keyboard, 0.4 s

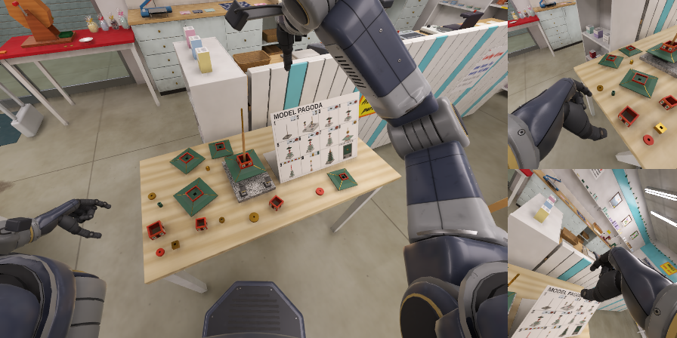R 76 176 485, 14 90 41, -10 -40 91, 29, tips 15 16 127, 16 76 127, 6 44 71, -10 41 63, -21 39 56. L -463 539 224, 49 87 9, 17 1 -99, 53, tips 15 0 124, 15 -93 126, 6 -44 74, -10 -40 66, -22 -39 60. Base. Camera 680, 0 79 62, 100 0 0

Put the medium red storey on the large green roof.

R> a49 f75 s22 k4 q6 j5 z26 thumb 0 -27 -2 index -1 26 -2 middle 0 0 4 ring 0 0 4 little -1 0 4 L> d52 f21 s11 q11
